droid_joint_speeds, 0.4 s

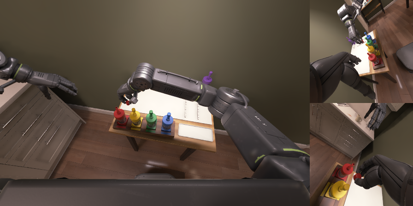R joints 64 11 -74 97 58 -67 12, 452 131 1101, -1 -1 -100, 37 93 -2, 11, tips 13 27 104, 21 50 106, 6 50 105, -9 36 47, -18 35 43. L joints -49 98 42 96 130 -68 -73, 437 391 1167, 0 1 -100, -26 97 1, 81, tips 13 10 103, 18 -89 104, 3 -90 105, -11 -90 102, -24 -88 86. Torso joints 898. Base. Head 0 55. Camera 126 3 1558, 57 0 -82, 0 -100 0

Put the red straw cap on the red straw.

[0.02, -0.36, -0.27, -0.57, -0.02, 0.35, -0.04, 1.00, 0.000, 0.000, 0.000, 0.000, 0.000, 0.000, 0.000, 0.000, 0.000, 0.000, 0.000, 0.000, 0.000, 0.000, 0.000, 0.00, 0.00, 0.00, 0.01, -0.01, 0.00, 0.01, 0.00, 0.000, 0.000, 0.000, 0.000, 0.000, 0.000, 0.000, 0.000, 0.000, 0.000, 0.000, 0.000, 0.000, 0.000, 0.000, 0.000, 0.000, 0.000, 0.000, 0.00, 0.00]
